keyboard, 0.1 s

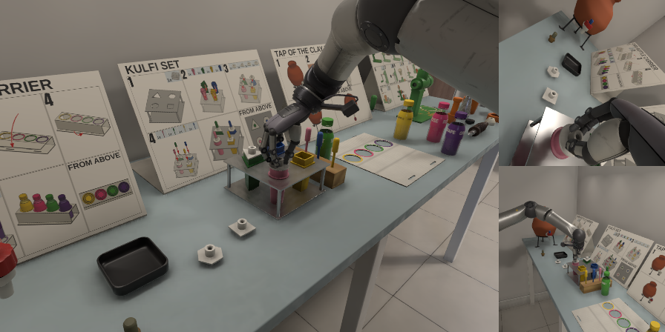R 69 289 589, -1 100 -2, -96 -2 -29, 9, tips 12 28 104, 20 47 105, 5 51 105, -8 36 47. Base. Camera 399, 1 46 89, 100 -2 0

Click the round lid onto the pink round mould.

> x9
